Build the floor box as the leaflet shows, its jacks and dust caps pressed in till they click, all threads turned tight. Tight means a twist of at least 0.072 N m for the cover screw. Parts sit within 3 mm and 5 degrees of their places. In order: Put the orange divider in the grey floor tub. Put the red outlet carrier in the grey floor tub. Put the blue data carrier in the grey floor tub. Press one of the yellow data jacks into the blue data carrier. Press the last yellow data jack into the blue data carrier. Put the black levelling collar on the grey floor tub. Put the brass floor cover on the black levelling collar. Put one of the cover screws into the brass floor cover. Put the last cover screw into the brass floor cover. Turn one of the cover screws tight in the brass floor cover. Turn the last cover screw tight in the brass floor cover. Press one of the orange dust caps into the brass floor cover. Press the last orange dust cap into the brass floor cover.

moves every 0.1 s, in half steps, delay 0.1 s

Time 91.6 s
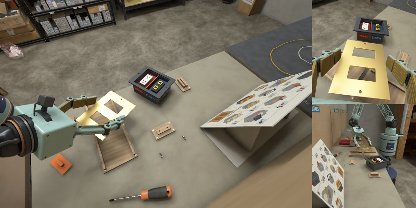C556 R455609321543563564581504442135e367453295

R543474552476544528500
R541482551477548521500
R540488550479548515500
R537492546482546510500
R535496543485542505500
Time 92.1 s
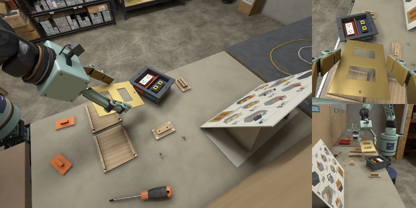C556 R465602334545584531550505414135e360436326

R533496539487540502500
R531498538489538498500
R531498538490538496500
R527498536491536495500
R526498535494534491500
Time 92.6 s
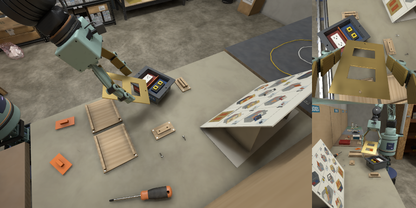C556 R474602344551586502514494401135e361434346

R527498533495530490500
R527498533494530487500
R533496534494532482500
R527504540495538481500
R537500546495540474500
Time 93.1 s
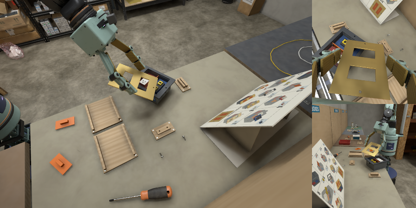C556 R481602353556580480482489402135e365438363

R540504550494542468500
R544510555495542462500
R540522553497534463500
R530536542497520475500
R519542526498506487500
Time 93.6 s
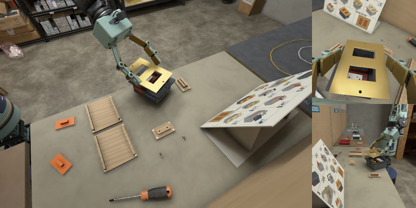C556 R492605366564561454444496417135e377453386

R510538511
R501526503503498499500
hold
hold
hold
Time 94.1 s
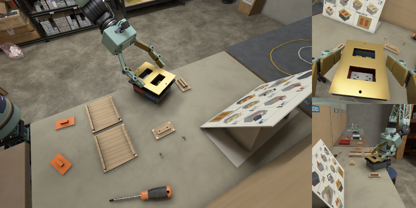C556 R495613369567557452442500419135e383462392

hold
R500500500
R498504499
R498508499
R498508499
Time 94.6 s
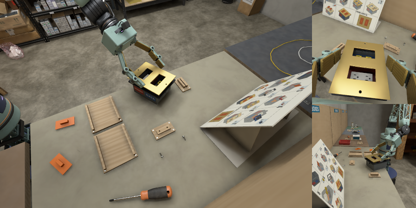C556 R495614369566557452441500419135e383462392

R500508500502500501500
R500508500
R498508499
R498508499
R498508499
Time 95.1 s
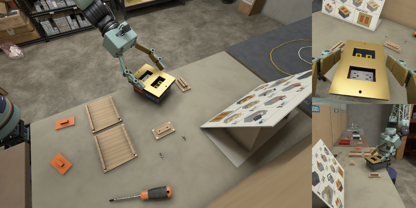C556 R495617369566558452442500419135e385464391

R500508500
R499506502
hold
hold
R500498500500500500500
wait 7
R500500500500500500511
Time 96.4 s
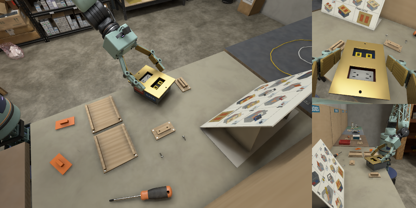C556 R495618368566558452442500419135e386465392

hold
hold
hold
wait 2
R500498500
R500488500
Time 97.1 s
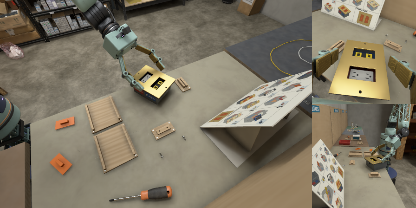C556 R495618368566558452442500419147e386465392

R500476493502502504500
R503464469508506510500
R508464441513510517500
R510478422517514522500
R514492417519516523460
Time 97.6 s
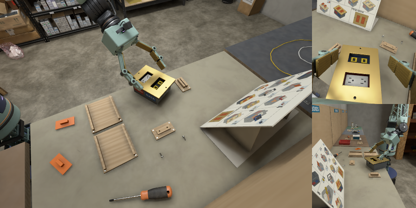C556 R495612362560564452438499421147e382459385

R514500420520514521460
R511500425521512520460
R509498428520512517460
R511500429518512516460
R509502428517512518460
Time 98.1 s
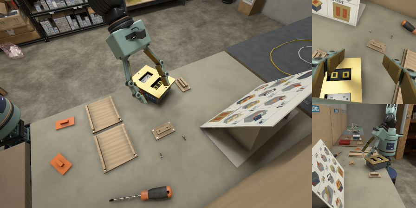C556 R498611341541581458429500430110e383456367

R510502426519514519460
R509500424522514518463
R512502416525514517500
R513504407526516518500
R514508401529516518500
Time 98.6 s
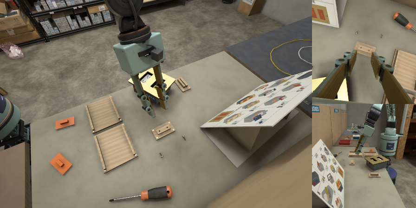C556 R501611321521593471420499440044e389461348

R514516396531518519500
R514524396528516515500
R514540408523512512500
R507552427515508507500
R508568444506504501500
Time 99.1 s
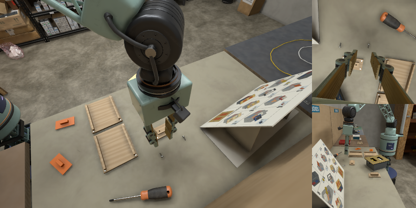C556 R504615294503600494412499452044e399480322

R505568461500502500500
R504552474
R501530487
R500512493
hold
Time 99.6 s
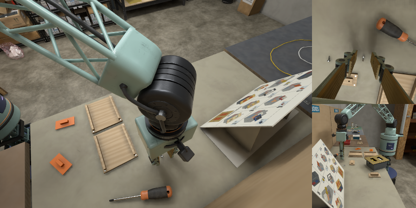C556 R506630284500600498411499454044e404492314

R500500500
hold
hold
R500502500500500500477
R502504501
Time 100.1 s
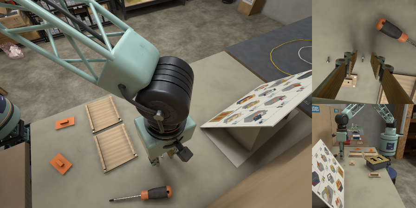C556 R506630284501600497411499454044e403492314

R503508499501496498500
R504510498
R504508498500496500500
R503510499
R500510500
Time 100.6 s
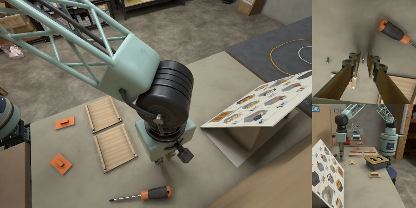C556 R507632284502600497413500452021e404493314

R500510500
R500508500
R500510500
R500508500
R500508500
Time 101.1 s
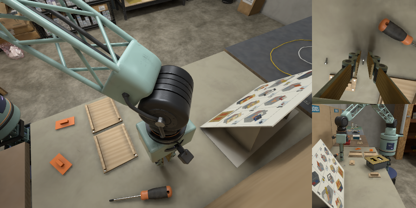C556 R507634284501600497413500451021e405494314

R500508500
R500500500
hold
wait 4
R500500500500500500490
R500500500501500498479
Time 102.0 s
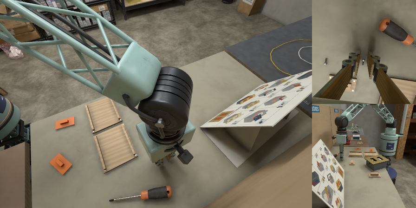C556 R507635284502600497413500451021e405495314

hold
R500500500500500500500
hold
hold
hold
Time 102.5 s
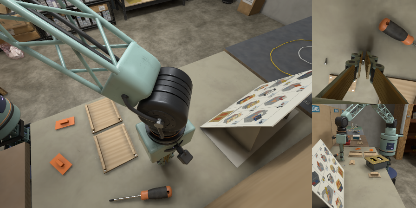C556 R507635284502600497413500451008e405494313

hold
R500486500
R500468500
R500438500
R499420502502504501500
R499416516512526500500
R500426531522550502500
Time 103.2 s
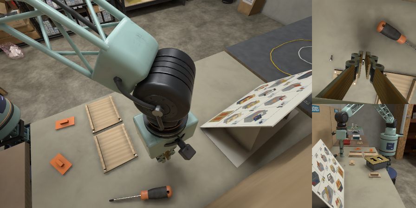C556 R507623284503600497412501452008e401488314

R503452542531566503500
R501472548537574504500
R502490550540576508500
R501494552542576512500
R501498552542576516500
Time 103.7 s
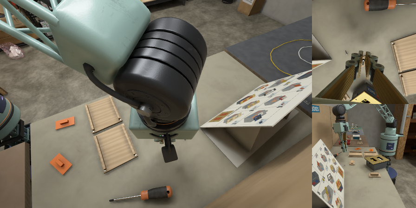C556 R507611295505598520401503510008e398484310

R500500549544574520500
R500502549545572523500
R500502549547570527500
R500500549547568531500
R502500550547566534500
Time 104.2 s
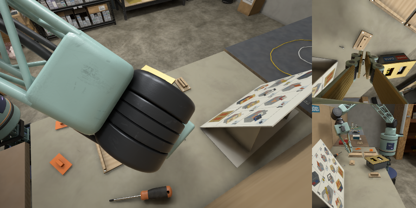C556 R507610308511587549431472567008e397486303

R502500550547564538500
R501502548548562541500
R501502548548560544500
R501502548550558545500
R501500548551554548500
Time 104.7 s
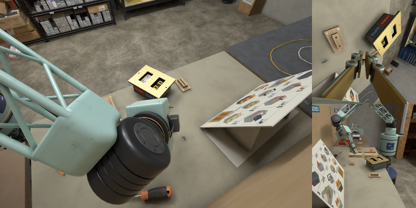C556 R507610320519570569486432572008e398490298

R499500547550550549500
R501502548550548552500
R501502548552546553500
R501502545554544554500
R501500545553542556500
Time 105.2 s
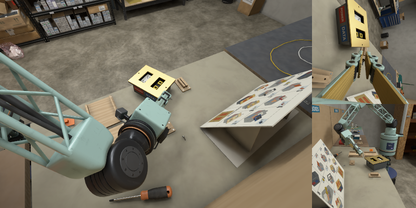C556 R508610334531544584554419523008e399495296

R502500546553538556500
R501500548553534556500
R501500545554534557500
R499500544553532556500
R500504538546526547500
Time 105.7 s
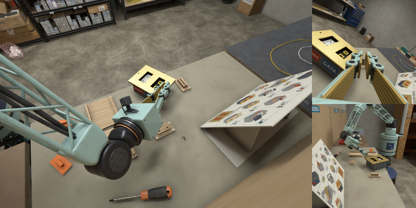C556 R508609346545522586585461465008e402498299

R502508532537518539500
R502516520523510524500
R499520509509504508500
R499514502502500501500
hold
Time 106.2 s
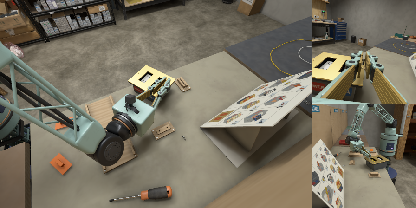C556 R509612353554512583584500446008e404501303

hold
hold
R500502500501500503500
R500504500503502507500
R501508498504502509500
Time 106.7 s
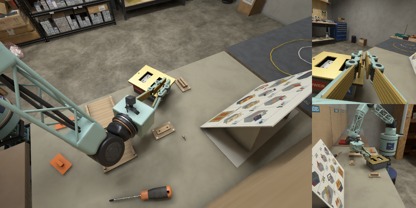C556 R508613353553512584584500446008e405502303

R500510500
R500510500501500503500
R500510500
R498510499
R500512500
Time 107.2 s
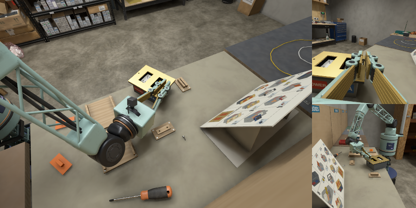C556 R508615353554513583584505445008e405503303

R500510500
R500510500
R500510500
R500512500
R500500500
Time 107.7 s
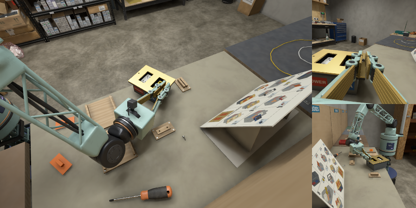C556 R508618353554512583584505445008e406505302

hold
hold
hold
hold
hold
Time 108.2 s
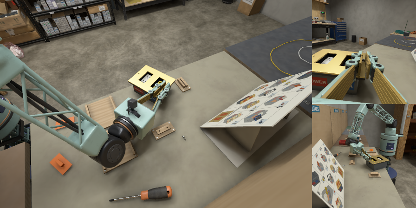C556 R508618353554513583584505445008e406505302

hold
R501500498500500500510
R501500498500500500509
hold
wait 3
R500496500
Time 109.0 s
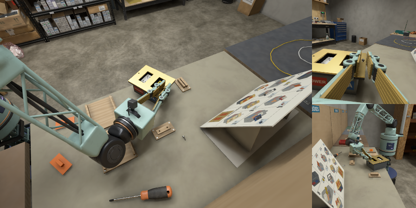C556 R508618353554513583584505445017e406505302

R500482500
R501468498496496502500
R505460489486488508500
R510466476476478513500
R512480465464470516500
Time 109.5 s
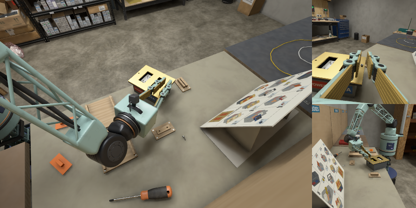C556 R509611351548520585586505450017e404499303

R515496460456466518527
R518500459453466516500
R519502458449464514500
R518504455447464510500
R520506452445462506500
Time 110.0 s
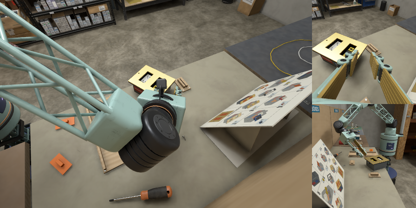C556 R513609340515559579598504479044e404498304

R521504450439460500500
R524508446434458497500
R524512442431456493500
R528520435430454488500
R528532435437456485500
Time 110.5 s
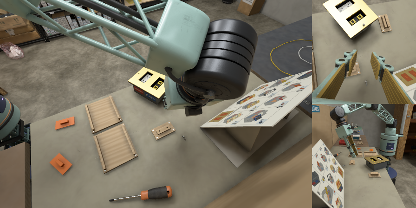C556 R519611324493593536599501517044e411508317

R527542437447464484500
R524560446463476487500
R518570459481488493500
R512566470
R508552479
